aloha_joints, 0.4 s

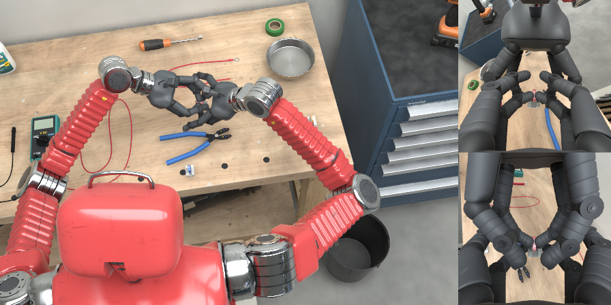R joints 41 45 -25 119 -106 71 -121, 533 -143 1068, 45 66 -60, 89 -31 32, 123, tips 18 -72 147, 18 68 147, -18 18 146, -18 -17 146. L joints 65 6 -46 85 -97 78 -146, 518 -155 1095, -7 -80 -60, -89 32 -32, 12, tips 18 14 146, 18 -14 146, -18 -8 143, -18 8 143. Torso joints 456. Camera -255 -177 2243, 47 -2 -88, -14 -99 -5
[1.129, 0.106, -0.799, 1.486, -1.691, 1.360, -2.549, 0.10, 0.018, 0.014, 0.146, 0.018, -0.014, 0.146, -0.018, -0.008, 0.143, -0.018, 0.008, 0.143, 0.721, 0.784, -0.441, 2.082, -1.844, 1.245, -2.119, 0.98, 0.018, -0.072, 0.147, 0.018, 0.068, 0.147, -0.018, 0.018, 0.146, -0.018, -0.017, 0.146, 0.456]

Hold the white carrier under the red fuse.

[1.130, 0.100, -0.809, 1.462, -1.691, 1.361, -2.581, 0.10, 0.018, 0.014, 0.146, 0.018, -0.015, 0.146, -0.018, 0.009, 0.134, -0.018, -0.010, 0.134, 0.721, 0.784, -0.441, 2.082, -1.844, 1.245, -2.119, 0.98, 0.018, -0.072, 0.147, 0.018, 0.067, 0.147, -0.018, 0.000, 0.140, -0.018, 0.000, 0.139, 0.456]
